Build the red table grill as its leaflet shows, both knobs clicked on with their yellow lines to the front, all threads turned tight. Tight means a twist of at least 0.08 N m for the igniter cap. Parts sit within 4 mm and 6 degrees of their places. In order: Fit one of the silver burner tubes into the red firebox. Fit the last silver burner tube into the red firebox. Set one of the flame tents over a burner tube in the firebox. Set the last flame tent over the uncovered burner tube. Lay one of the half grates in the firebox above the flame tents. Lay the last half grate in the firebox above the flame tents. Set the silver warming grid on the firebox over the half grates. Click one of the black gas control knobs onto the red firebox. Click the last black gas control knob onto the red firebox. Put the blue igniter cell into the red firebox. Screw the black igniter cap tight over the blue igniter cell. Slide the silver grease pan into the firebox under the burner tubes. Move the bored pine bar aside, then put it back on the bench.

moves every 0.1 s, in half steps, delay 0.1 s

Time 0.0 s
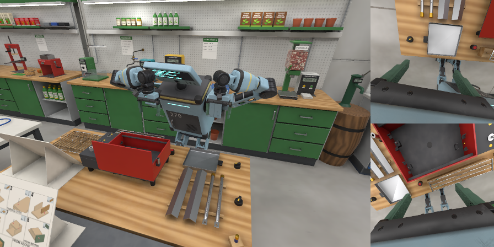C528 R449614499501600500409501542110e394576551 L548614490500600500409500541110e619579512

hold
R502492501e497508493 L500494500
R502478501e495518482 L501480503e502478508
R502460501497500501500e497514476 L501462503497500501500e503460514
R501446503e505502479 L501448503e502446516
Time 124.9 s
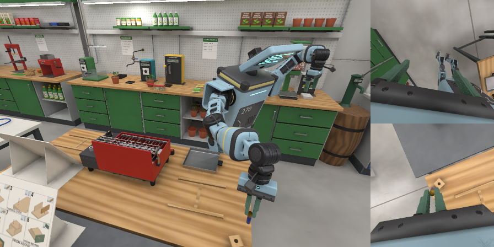C528 R555640352489597478410500544013e535601436 L706592548500600500420500440110e715550623

hold
B499500499
B492498494
B478495485
B463492475
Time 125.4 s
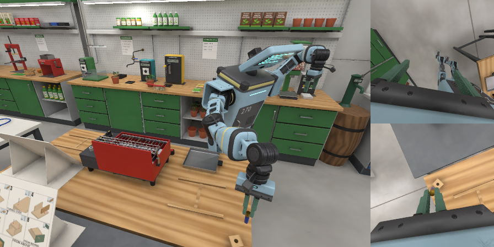C528 R552640354489597478410500545013e533601437 L705592548500600501419500441110e714550623

B452490467
B445489463
B444489462
B449490465
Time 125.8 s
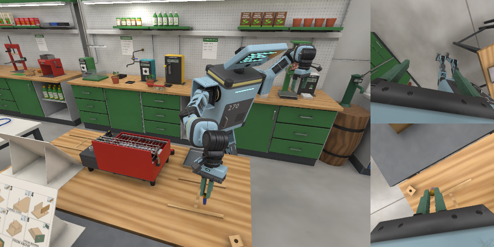C528 R514640375487597479415500553013e508601457 L686592553500600500414501450110e705550626

B459492471
B472494480
B487497490
B497497495
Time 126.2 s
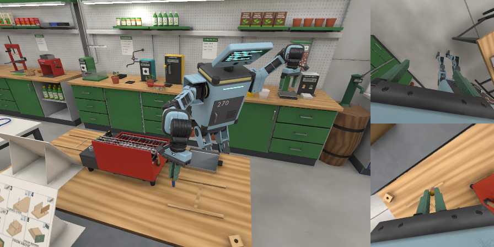C528 R487639394486597480420501560013e485601478 L673592558501600500410501456110e696550629

B499494493
B497488486
B493481479
B489476474
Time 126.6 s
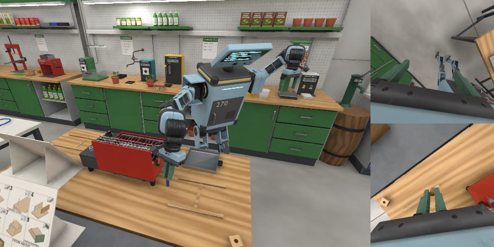C528 R480640395484597481422500562013e480601481 L670592553500600500409500459110e695550626

B487472469
B487469465
B486467462
B485466460
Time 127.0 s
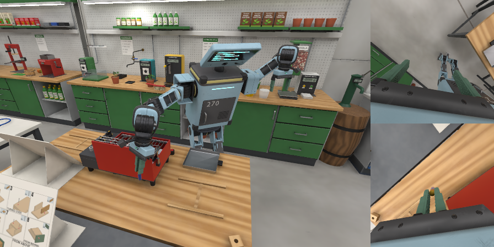C528 R447640405483597482428500569013e457601489 L651592544500600500405500468110e685550614

B484465459
B485465459
B485465460
B486468463
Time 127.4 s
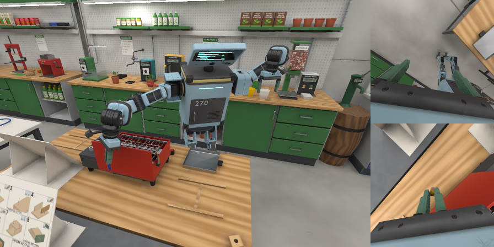C528 R408640421481597484437500578013e429601504 L628592534500600500402501480110e670550600

B488471467
B490475471
B491479476
B493484482
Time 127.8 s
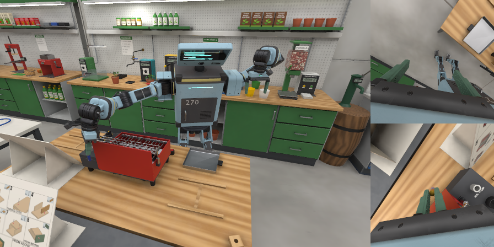C528 R379640438480597486445500583013e407601518 L609592528501600500401501490110e657550589

B496490488
B499496494
hold
hold
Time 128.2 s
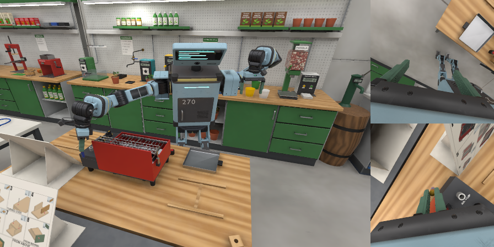C528 R370640443479597487448500585013e399601524 L603592527501600500400501493110e651550585

hold
hold
hold
hold
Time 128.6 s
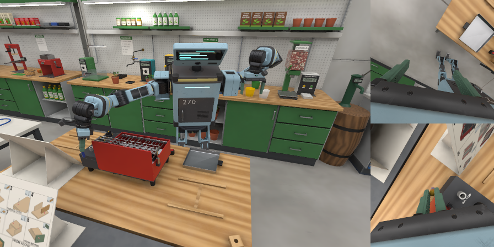C528 R371640443479597487448500585013e399601524 L603592527500600500400500493110e651550585

hold
hold
hold
R499500512
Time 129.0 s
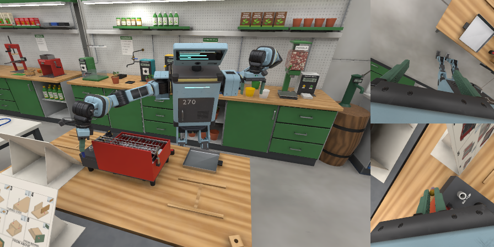C528 R371640443479597487448500585013e399601524 L604592527500600500400500493110e651550585

R498500528500502500500
R494500554500504500500
R493498575501506498500
R492498586501506498500
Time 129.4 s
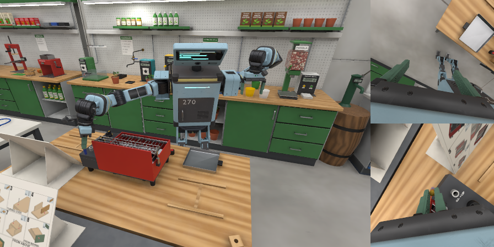C528 R370640451478597487449500586013e393603531 L604592526500600500400500493110e651550585

R494498583501506498500
R496498563
R497500537501504498500
R499500516
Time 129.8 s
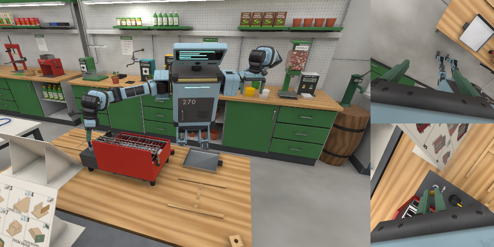C528 R369639466478597488452500588013e383603547 L603592527500600500400500493110e651550585

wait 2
R500500500
hold
R500502500
R498504499
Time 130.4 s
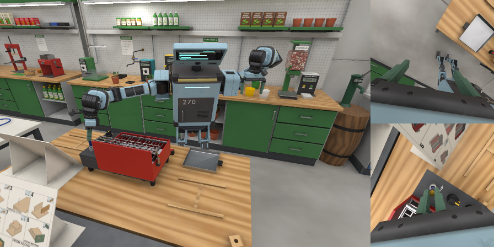C528 R369639467479597489453500588013e382603549 L603592527500600500400500493110e651550585

R498506499
R500508500499498497500
R500510500
R500510500
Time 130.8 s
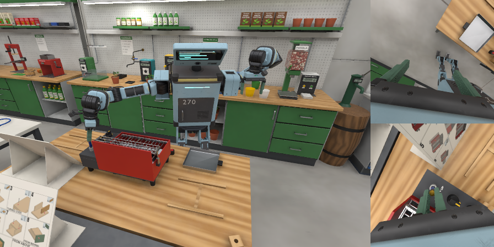C528 R369640467479597488453501588013e382603549 L603592527500600500400500493110e651550585

R500510500
R500510500
R500512500
R500512500
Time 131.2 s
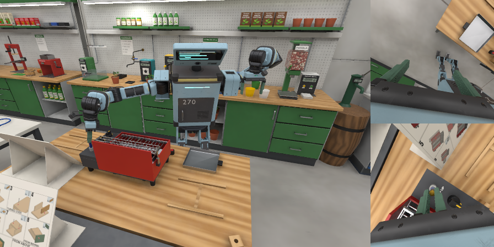C528 R368642467480597488453501588013e381604550 L603592527500600500400500493110e651550585

R500510500
R500510500
R500512500
R500512500
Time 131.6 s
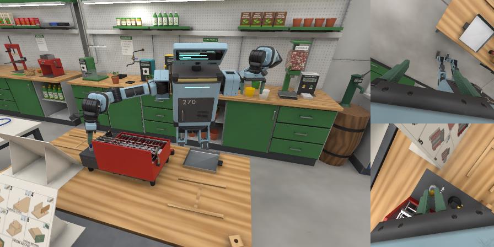C528 R368645467480597488452501588013e381604550 L603592527500600500400500493110e651550585

R500510500
R500510500
R500512500
R500512500
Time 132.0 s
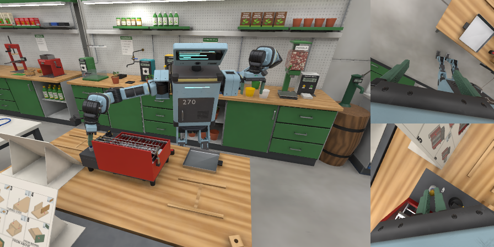C528 R368647467480597488453501588013e381605550 L603592527500600500400500493110e651550585

R500510500
R500510500
R500510500
R500508500
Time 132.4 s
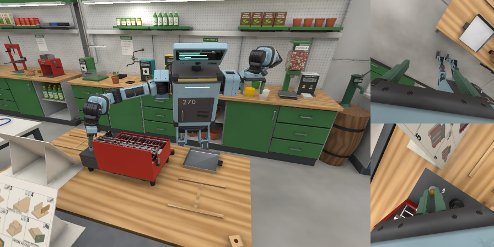C528 R368650467480597488453501588013e381605551 L603592527500600500400500493110e651550585

R500506500
hold
R500502500
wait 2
R501502498500500500513
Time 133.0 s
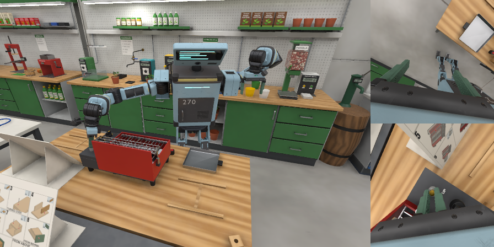C528 R368651467480597488453501588013e381606551 L604592527500600500400500493110e651550585

hold
hold
hold
hold
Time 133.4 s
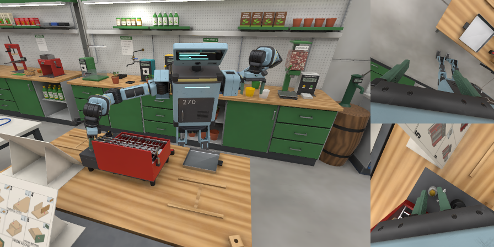C528 R369651467480597488453501588026e381606550 L603592527500600500400500493110e651550585

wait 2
R499486502
R501468503500500500524
R505438506500498500500
R513418516501496498500
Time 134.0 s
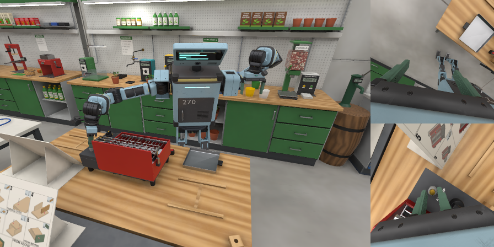C528 R369648467480597488453501588031e381605551 L603592527500600500400500493110e651550585

R533416537502490497500
R555428557505482496500
R578456570505476496500
R595482574505474493500
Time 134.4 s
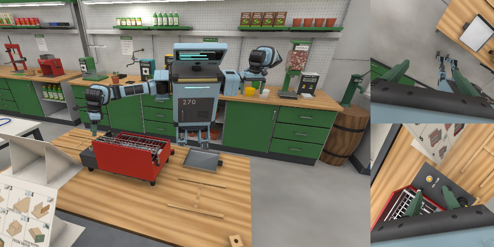C528 R376631475482598488446501584050e379600555 L603592527500600500400500493110e651550585

R604504571507474493500
R609518564507474493500
R613528558507474493500
R612534552507476493500
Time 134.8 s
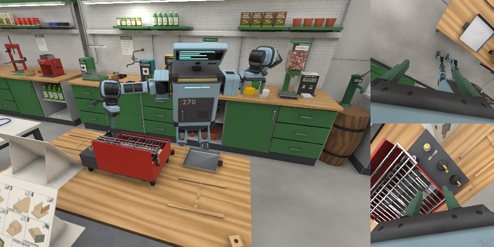C528 R397630489488599488431500572050e376598565 L603592527500600500400500493110e651550585

R614538546507476493500
R614542542507476493500
R614546534506478495500
R613552529506480495500e518526445
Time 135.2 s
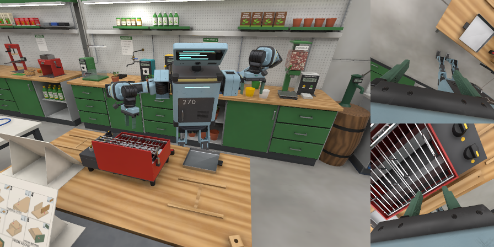C528 R421638500494599491419500558050e377600563 L603592527500600500400500493110e651550585

R612556523506480495500
R610556519505480496500
R607562513507482497500
R604566508507484497500
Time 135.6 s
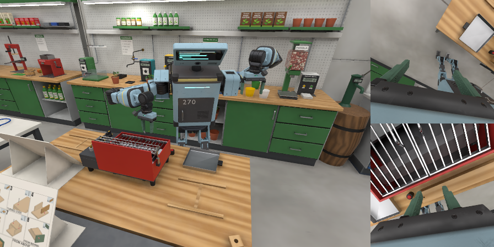C528 R445649505497600494411500545050e382607549 L603592527500600500400500493110e651550585

R599572500505484496500
R595574495502486497500
R585574493502488497500
R573568489501490498500e557542459
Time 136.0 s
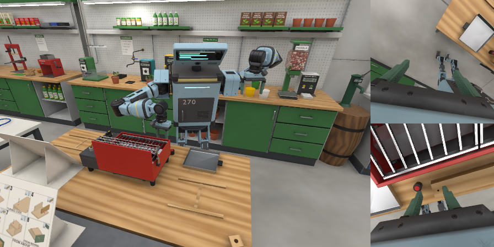C528 R467665505499600498406500535050e396621533 L603592527501600500400501493110e651550585

R550552491501492498500
R529532493
R512516496500498500500
hold
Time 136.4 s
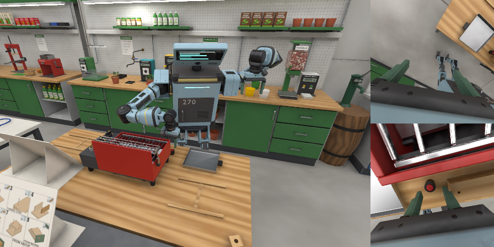C528 R479676504500600499404500529050e405628527 L604592527500600500400500493110e651550585

hold
hold
R500504500501500498500
R501512498
R502522497
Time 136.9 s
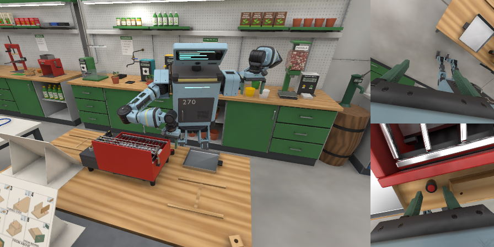C528 R479677503500600500404500529050e405628526 L603592527500600500400500493110e651550585

R502528497
R501532498
R500532500
R500524500
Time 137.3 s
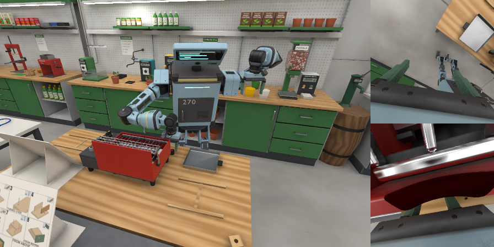C528 R480683503500600500404500529050e406631527 L603592527500600500400500493110e651550585

R500514500
R500508500
hold
hold
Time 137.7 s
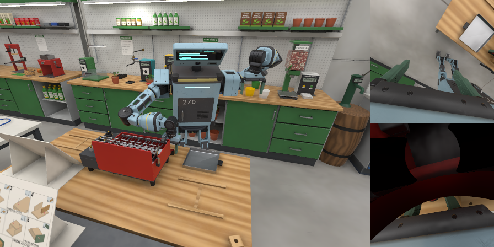C528 R479687503500600500404500529050e406632528 L603592527500600500400500493110e651550585

R500500500500500500476
hold
hold
hold
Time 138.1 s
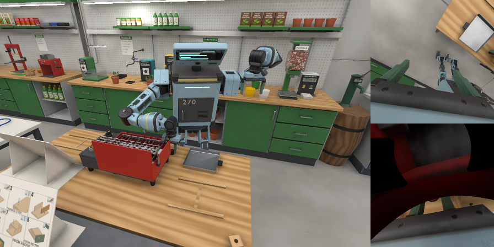C528 R479687503500600500404500529032e406632528 L603592527500600500400500493110e651550585

hold
hold
R500486500
R496468502
R483444508500502500500
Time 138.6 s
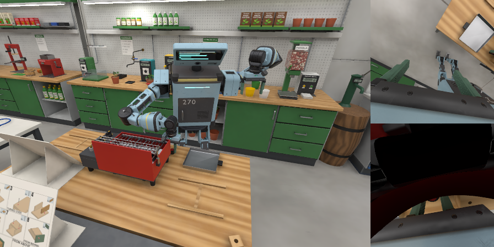C528 R479685503500600500404500529032e406632528 L603592527500600500400500493110e651550585

R465424515
R442416521500502500500
R425416521500504500500
R412420520502506501500
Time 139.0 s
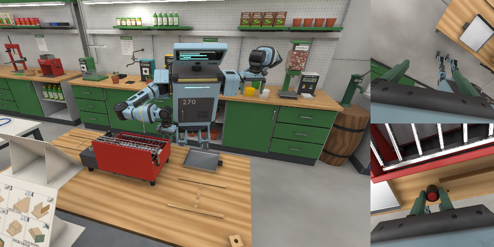C528 R470668506501600499405501531032e399624531 L604592527500600500400500493110e651550585

R406426513502506501500
R401434507502506501500
R395440501502506501500
R391446493502506501500
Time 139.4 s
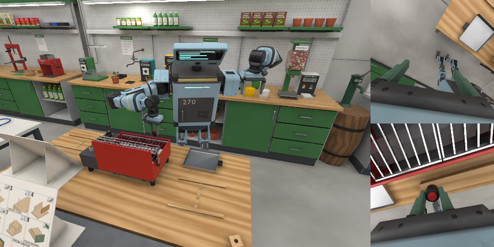C528 R449653509500600499406501535032e385611545 L603592527500600500400500493110e651550585

R391452486500506500500
R390458481500506500500
R389464475500506500500
R387470467502508501500
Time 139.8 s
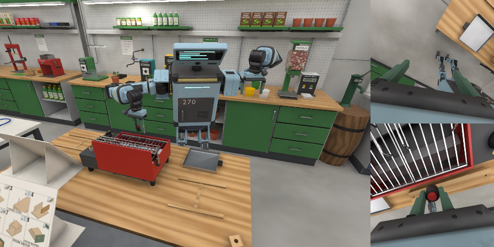C528 R425643505501600500408501539032e377600563 L603592527500600500400500493110e651550585

R388476462501508503500
R388484455499506502500
R390490449499506502500
R394496442499506502500
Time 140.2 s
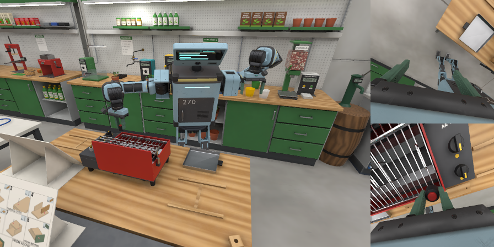C528 R401638497501600500410501543032e375597569 L603592527500600500400500493110e651550585

R397502435499506502500
R403510426499506502500e516520441
R411518420501506503500e525518425
R429524416
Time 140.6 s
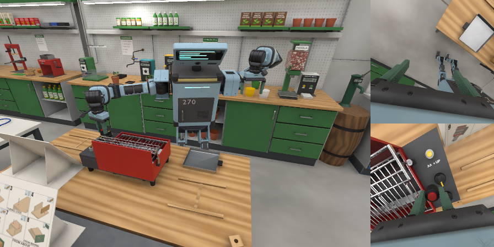C528 R379639483502600500412502547032e377601560 L603592527500600500400500493110e651550585

R449526419
R470522438498502503500
R487514459
R496508481
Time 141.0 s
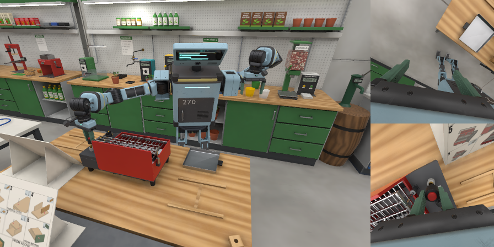C528 R369644468501600500413501549032e385604543 L603592526500600500400500493110e651550585

R500502493
hold
hold
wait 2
R503500499
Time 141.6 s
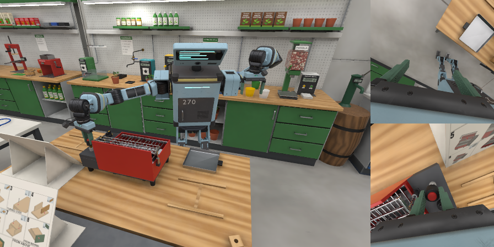C528 R369644467501600499413501549032e386604541 L603592527500600500400500493110e651550585

hold
hold
hold
R500504500
R501506503503500499500
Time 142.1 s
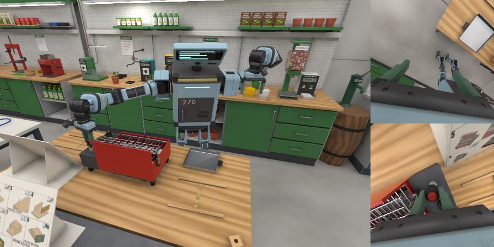C528 R369644467501600499413501549032e386604541 L603592527500600500400500493110e651550585

R501512503
R499516502
R499520502
R499520502
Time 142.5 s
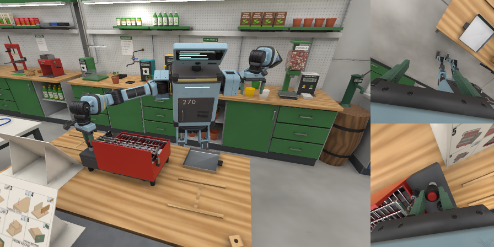C528 R369647467501600501413500549032e386605541 L603592527500600500400500493110e651550585

R500520500
R500518500
R502514501
R500508500
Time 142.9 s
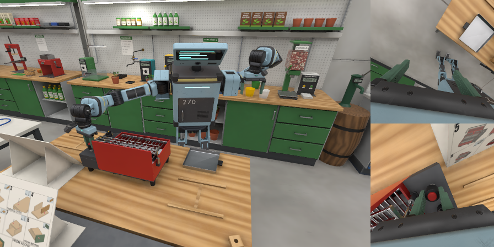C528 R369651467501600501413500549032e386606542 L603592527500600500400500493110e651550585

hold
hold
hold
R501504498500548500500
R501504498502596501500
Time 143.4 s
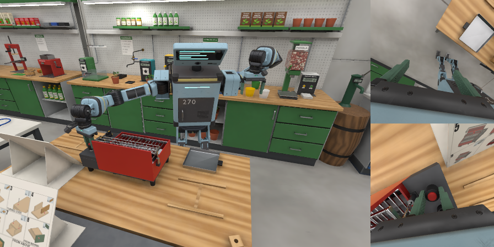C528 R369651467501600501413500549032e386606542 L604592527500600500400500493110e651550585

R501504498502616501500
R501504498502618501500
R501504498502618501500
R501504498502618501500
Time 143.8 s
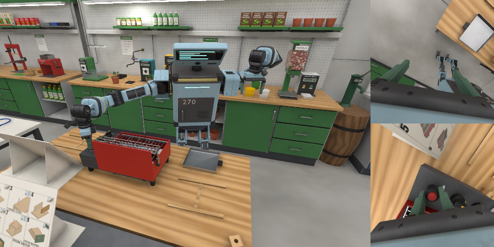C528 R369651467501600501473499596032e386607541 L603592527500600500400500493110e651550585

R501504498501618503500
R501504498501618503500
R501504498502618501500
R501504498500618500500
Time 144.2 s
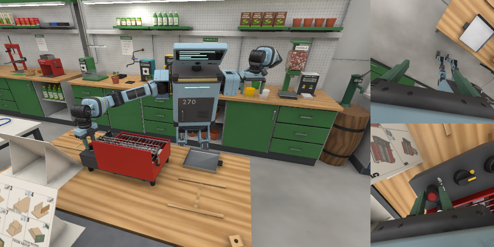C528 R369651467500600501556499583032e386608541 L603592527500600500400500493110e651550585

R501504498500618500500
R501504498502618501500
R501504498502620501500
R501504498500620500500
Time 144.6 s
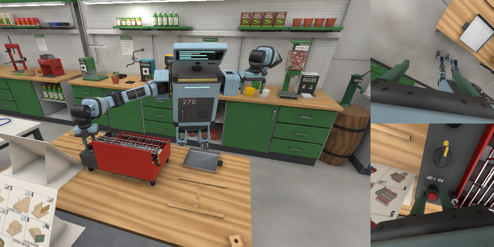C528 R369652468501600501599499510032e387608541 L604592527500600500400500493110e651550585

R501504498501618503500
R501504498501618503500
R501504498502618501500
R501504498502618501500
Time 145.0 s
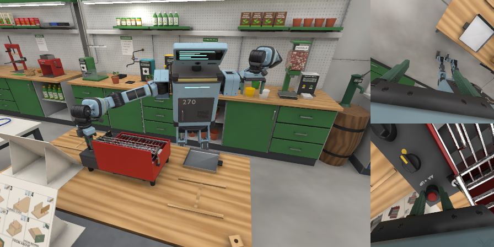C528 R369652467501600501571500430032e387610541 L603592527500600500400500493110e651550585

R501504498502618501500
R501504498502618501500
R501504498502620501500
R501504498502620501500
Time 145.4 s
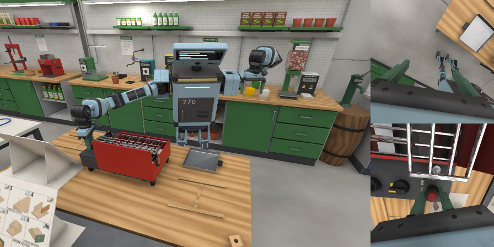C528 R369652467501600501492501400032e387611541 L603592527500600500400500493110e651550585

R501504498502618501500
R501504498502618501500
R501504498502618501500
R501504498502610501510
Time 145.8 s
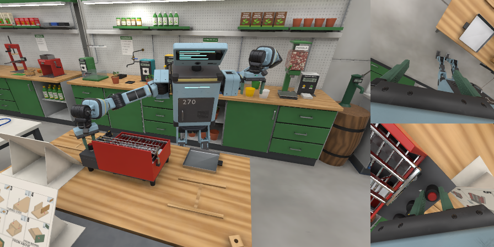C528 R369652467501600500418501443032e388612540 L604592527500600500400500493110e651550585

R501502498502570501508
R500502500500526500500
hold
R499500502500492500500
